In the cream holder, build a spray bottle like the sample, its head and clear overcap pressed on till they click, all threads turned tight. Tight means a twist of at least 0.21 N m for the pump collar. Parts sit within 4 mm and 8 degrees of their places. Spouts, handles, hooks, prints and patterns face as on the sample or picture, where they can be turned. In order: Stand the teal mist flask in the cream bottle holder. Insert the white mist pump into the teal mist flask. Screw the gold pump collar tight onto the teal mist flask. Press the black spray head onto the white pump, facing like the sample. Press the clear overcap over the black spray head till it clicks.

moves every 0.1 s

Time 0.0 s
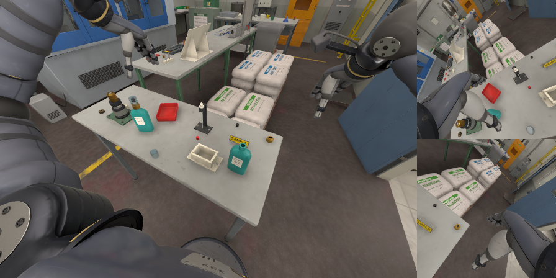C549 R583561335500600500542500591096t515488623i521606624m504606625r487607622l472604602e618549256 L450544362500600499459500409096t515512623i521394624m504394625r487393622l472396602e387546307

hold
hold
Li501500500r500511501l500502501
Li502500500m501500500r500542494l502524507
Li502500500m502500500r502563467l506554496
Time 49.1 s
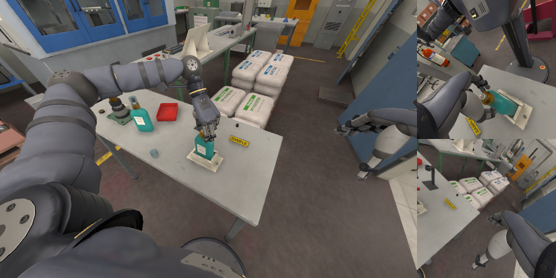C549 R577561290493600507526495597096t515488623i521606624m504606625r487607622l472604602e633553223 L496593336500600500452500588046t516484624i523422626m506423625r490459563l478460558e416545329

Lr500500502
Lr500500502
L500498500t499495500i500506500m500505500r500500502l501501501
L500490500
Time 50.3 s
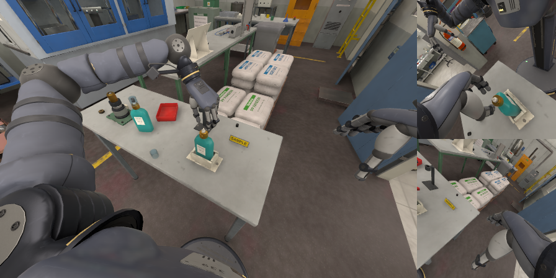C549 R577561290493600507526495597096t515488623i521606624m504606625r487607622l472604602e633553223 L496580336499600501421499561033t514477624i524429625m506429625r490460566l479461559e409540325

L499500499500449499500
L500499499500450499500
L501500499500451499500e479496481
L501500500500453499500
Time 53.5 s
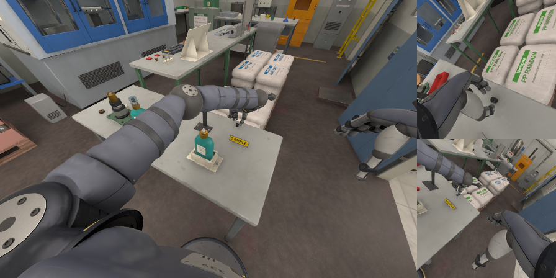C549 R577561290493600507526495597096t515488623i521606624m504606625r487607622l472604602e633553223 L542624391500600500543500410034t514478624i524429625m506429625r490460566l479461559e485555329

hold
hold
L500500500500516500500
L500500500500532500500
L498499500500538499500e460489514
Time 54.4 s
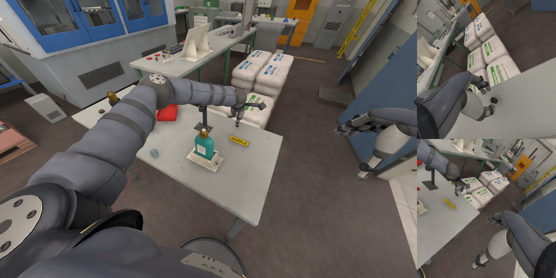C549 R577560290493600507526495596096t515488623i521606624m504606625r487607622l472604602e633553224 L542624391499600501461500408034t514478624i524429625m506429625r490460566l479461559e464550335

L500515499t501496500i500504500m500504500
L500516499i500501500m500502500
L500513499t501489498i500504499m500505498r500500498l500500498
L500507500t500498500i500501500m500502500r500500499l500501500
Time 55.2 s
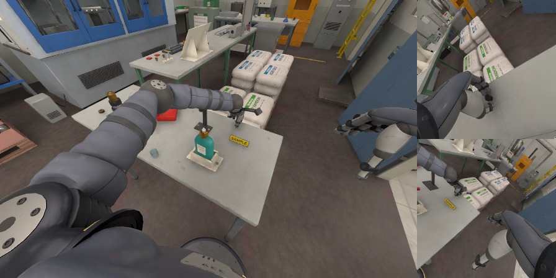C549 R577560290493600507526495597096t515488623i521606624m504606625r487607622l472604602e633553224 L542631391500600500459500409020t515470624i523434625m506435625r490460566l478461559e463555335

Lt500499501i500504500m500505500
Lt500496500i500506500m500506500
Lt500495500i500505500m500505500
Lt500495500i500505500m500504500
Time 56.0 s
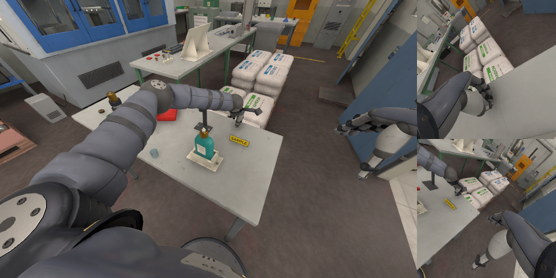C549 R577560290493600507526495597096t515488623i521606624m504606625r487607622l472604602e633553224 L542631391500600500459500409008t516464624i524442625m507442625r490460564l479461558e463555335

Lt501484494i499507497m499509496r500500497l501500497
Lt500488496i499506498m499508497r500500497
Ll500500498
Lr500500497l500500498
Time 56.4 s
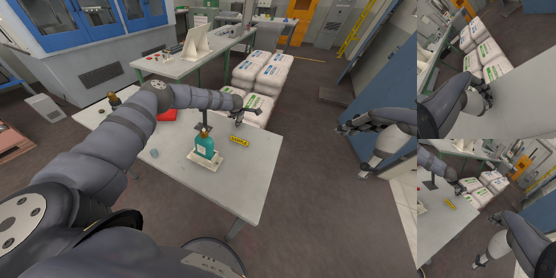C549 R577560290493600507526495597096t515488623i521606624m504606625r487607622l472604602e633553224 L542631391500600500459500409007t516464623i524442625m505442625r490460561l479461555e463555335

Ll500500498
L500498500r500499497l500499498
L500491499501498500500
L498481497501494500500e498484500
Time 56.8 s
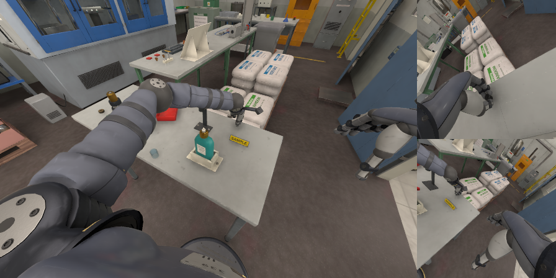C549 R577560290493600507526495597096t515488623i521606624m504606625r487607622l472604602e633553224 L542628390500600500461500408007t516464624i524442625m505442625r490459558l479460553e463554335

L492471490500490500500r499499498l500499499e493476501
L486463483500488500500e483470500
L480460477500486500500t500487496r500499499l500499499
L478459473499485500500t500485495i498507498m500509496r500498499
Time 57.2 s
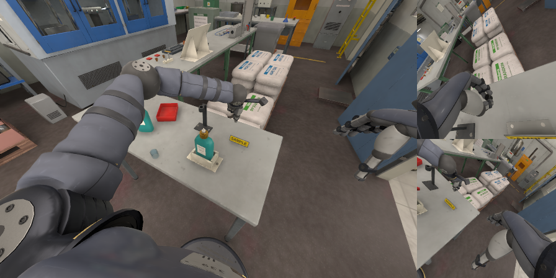C549 R577561290493600507526495597096t515488623i521606624m504606625r487607622l472604602e633554224 L536613383501600501479501402007t516464624i524442625m505442625r490458556l478459551e457543336

L477459472499485501500t500483494i498508497m500510495
L478459472499485501500t500482493i498509497e483471494
L478459471499484500500e484470492
L476460471499484500500e485472491
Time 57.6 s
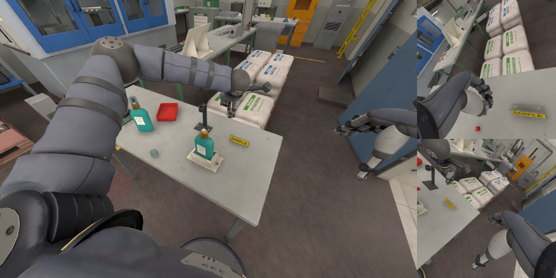C549 R577561290493600507526495597096t515488623i521606624m504606625r487607622l472604602e633554224 L527598372501600501499501400007t516464624i523442625m506442625r490457556l478458551e448530333

L474463469499484501500
L473467467499483501500
L471473464500483501500
L469478462500483501500e484482490
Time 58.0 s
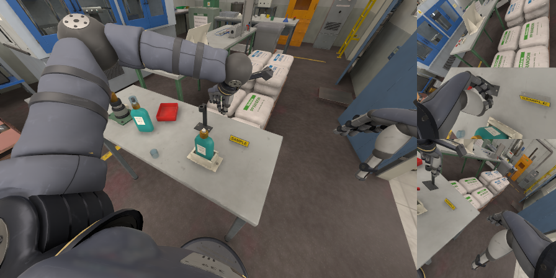C549 R577561290493600507526495597096t515488623i521606624m504606625r487607622l472604602e633553224 L514582356500600501526501403007t516464624i523442625m506442625r490457556l478458551e441521329

L468484461499483501500e484484491
L469490461499484500500e486489492
L473496466499487500500e488493494
L478500472499489501500e492491493
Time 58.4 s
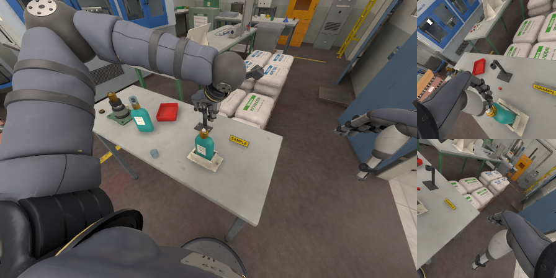C549 R577561290493600507526495597096t515488623i521606624m504606625r487607622l472604602e633554224 L501579341501600501546501411007t516464624i523442625m506442625r490457556l478458551e434516326

L484501480498492501500e496488492
L489501486499495501500e497490494
L494501492499497500500t499486495i499507497m500509496e498495497
L497501496t498489497i499506498m500507497
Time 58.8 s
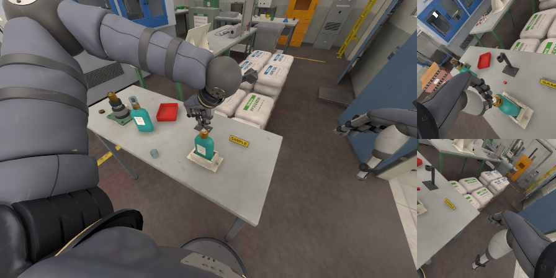C549 R577561290493600507526495597096t515488623i521606624m504606625r487607622l472604602e633554224 L497579336500600500552500415007t515464624i523442625m506442625r490457556l478458551e433512324

L499501499t498489496
Lt499488496i499505498
hold
hold
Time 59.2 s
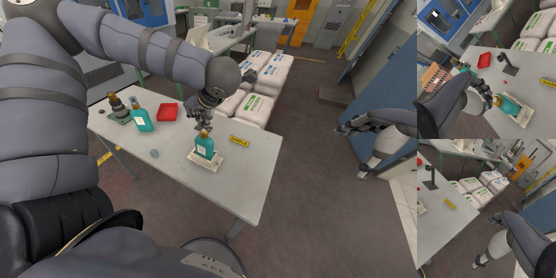C549 R577561290493600507526495597096t515488623i521606624m504606625r487607622l472604602e633554224 L497579336500600500552500415008t514465624i523442625m506442625r490457556l478458551e432512324

hold
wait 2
L500502500502499502500t501483494i499507498m500510495
L500505500504499503500t501482494
L501507500t501481493i499508497m500511495
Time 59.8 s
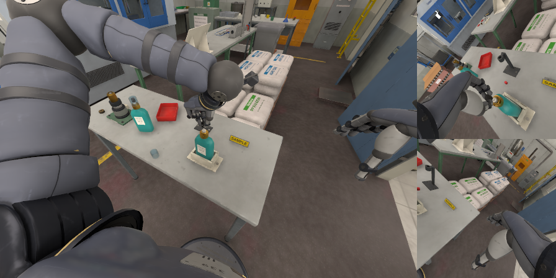C549 R577561290493600507526495597096t515488623i521606624m504606625r487607622l472604602e633554224 L497580336498600503553503415007t514465624i523443625m506442625r490457556l478458551e435512324

L500507500502499501500
L500508500501492501500
L500509500500485500500e517495500
L500508500500482500500e519490497
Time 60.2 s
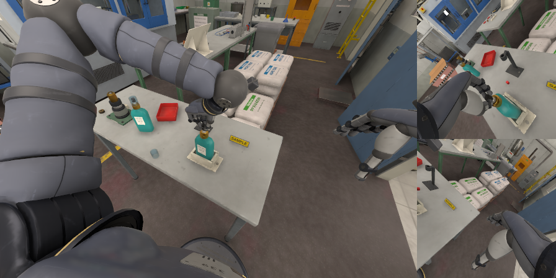C549 R577561290493600507526495597096t515488623i521606624m504606625r487607622l472604602e633554224 L497583336497600504562505422007t514464624i524443624m507442625r490457556l478458551e440512325

L500508500500481500500t502478491i498508497m499513493e518494499
L500509500499481500500t503476490i498510497m499514493e516500502
L500510501499482500500t503473488i497511496m498516492e516498500
L499509502499482500500e517494497
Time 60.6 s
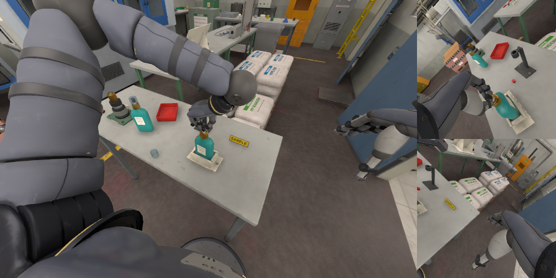C548 R577561290493600507526495597096t515488623i521606624m504606625r487607622l472604602e633554224 L497585336496600504579506439006t515464624i524443625m507442625r490457556l478458551e446509324

L500508501499484500500t503474489i497512495e513496498
L500508500499496500500
L499509500499510500500
L498509500499517500500
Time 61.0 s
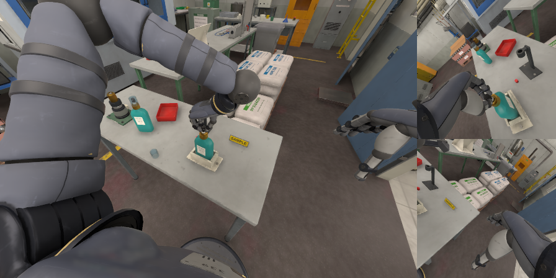C548 R577561290493600507526495597096t515488623i521606624m504606625r487607622l472604602e633554224 L497586337495600504585506447005t515463623i523443625m503444624r490457556l478458551e448508323

L498509500499519500500
L499509500499520500500
L499509500499520500500t501474489i498513495m502512494
L499510501499519500500
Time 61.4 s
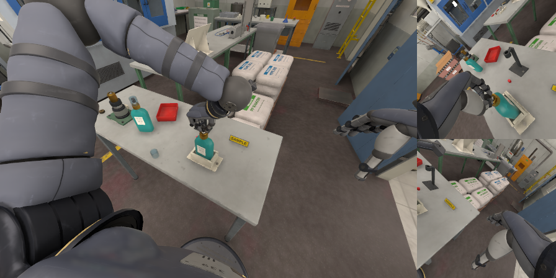C548 R577561290493600507526495597096t515488623i521606624m504606625r487607622l472604602e633554224 L497586336496600505567506426004t517463623i523442625m503445624r490457556l478458551e443508323

L499510501499519500500e484509504
L498510500499519500500e483509503
L498510500499517500500t501474488m501511495
L499510501499504500500
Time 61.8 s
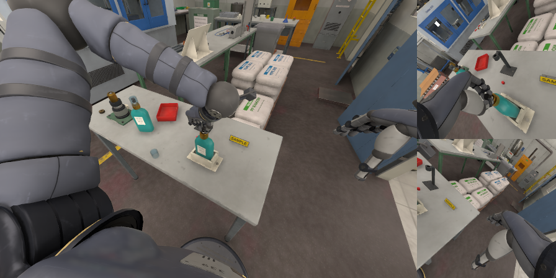C548 R577561290493600507526495597096t515488623i521606624m504606625r487607622l472604602e633554224 L497587336498600506545506411004t518462623i523442625m504445624r490457556l478458551e437510323

L499508501499491500500
L500501501499490500500
L500494501
L499490501e498491494
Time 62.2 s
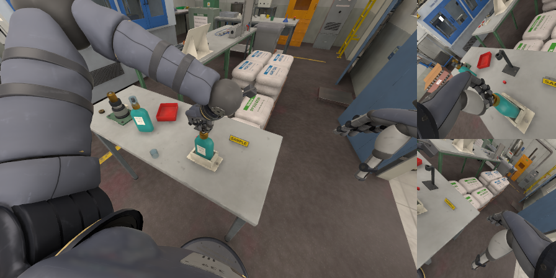C549 R577561290493600507526495597096t515488623i521606624m504606625r487607622l472604602e632554224 L497586336497600505553506416004t519462623i524441626m505445625r490457556l478458551e438509323

L498488500t499479491i498513495m501511494e498488492
Lt498484494i498511496m501509496e499492495
L501497499
hold
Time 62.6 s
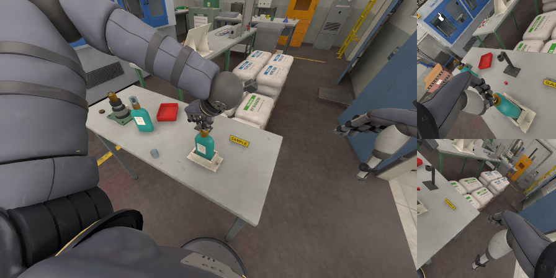C548 R577561290493600507526495597096t515488623i521606624m504606625r487607622l472604602e633554224 L497583336497600505553506416005t520463624i524441626m506445625r490457556l478458551e438506321

Lt497483493
hold
hold
L500503499t497484494i498510497m500508496
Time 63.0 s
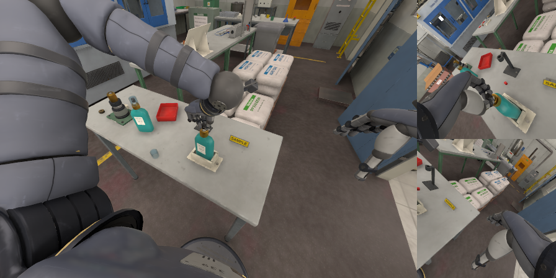C549 R577561290493600507526495597096t515488623i521606624m504606625r487607622l472604602e633554224 L497583336497600505553505416005t520463624i524441626m506445625r490457556l478458551e438506321

L500505500t497489496i498507498m500505497
L500504500t499496499i499502499m500502499
L500502500t500501500i500499500m500499500
Lt500502500i500498500m500498500
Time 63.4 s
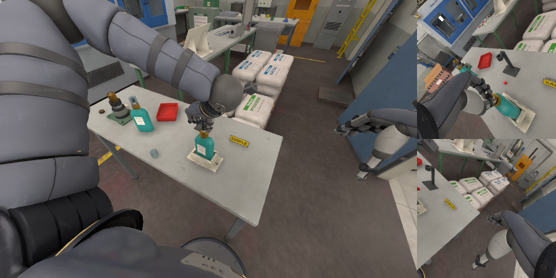C549 R577561290493600507526495597096t515488623i521606624m504606625r487607622l472604602e633554224 L497585336497600505553506415007t520464624i524439626m506444625r490457556l478458551e438507321

Lt499503500i500497500m500497500
Lt499504500i500497500m500496500
Lt497512500i500489499m500484500r500502504l500501501
Lt497510500i499489499m500483500r500501503l501502505
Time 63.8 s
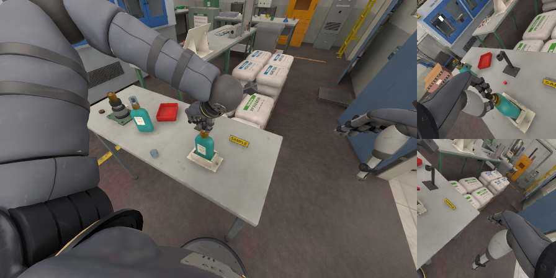C549 R577561290493600507526495597096t515488623i521606624m504606625r487607622l472604602e633554224 L497585336497600505553506415019t519470624i525434626m506437625r490457557l478459551e438507321

Lt496508500i499494499m500490500r500502507l500501504
Li499500500m500499500r500500504l500501503
Li500502500r500500504l500500502
Lr500500502
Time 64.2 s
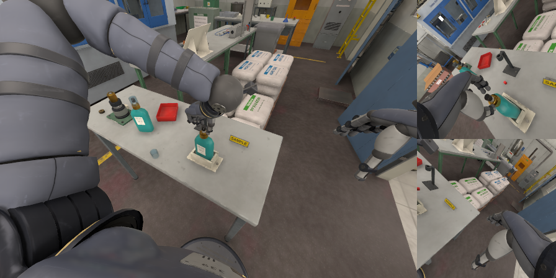C549 R577561290493600507526495597096t515488623i521606624m504606625r487607622l472604602e633554224 L497585336497600505553506415034t516478624i523428625m506428625r490459563l478460556e438507321

Lr500500502l501500502
hold
Lr500501501l500500502
L500500500499500500500r500501501
L500500501497500499500r500501501l500500501
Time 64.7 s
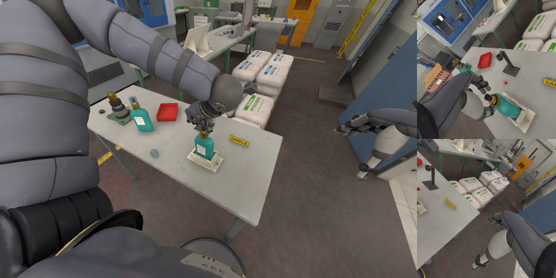C549 R577561290493600507526495597096t515488623i521606624m504606625r487607622l472604602e633554224 L497585336498600504553504415034t516478624i524428625m506429625r490460565l478460559e438507321

L499500501496504497500
L499500500497522498500
L499499500499542499500e456511493
L498499499500551500500
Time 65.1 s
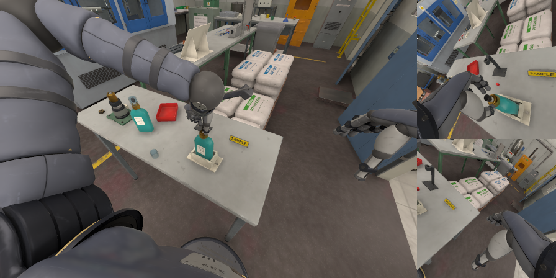C549 R577561290493600507526495597096t515488623i521606624m504606625r487607622l472604602e633554224 L497585336500600500514500401034t516478624i524428625m506429625r490460566l478461559e427510320

L498499499500553500500
L499500500500552500500e443531485
L499500500500551500500
L500500500500548500500
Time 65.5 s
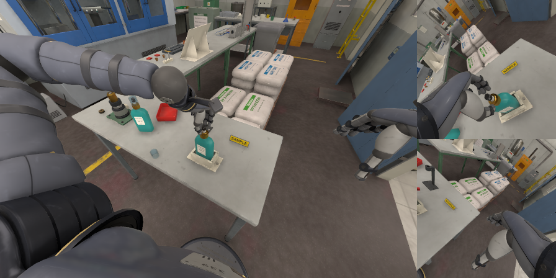C549 R577561290493600507526495597096t515488623i521606624m504606625r487607622l472604602e633554224 L496585336499600500442499419034t516478624i524428625m506429625r490460566l478461559e404522315

L500500501500543499500e473523488
L500500501500541499500
L500499501501540499500e489521498
L500500501500539500500e496527506
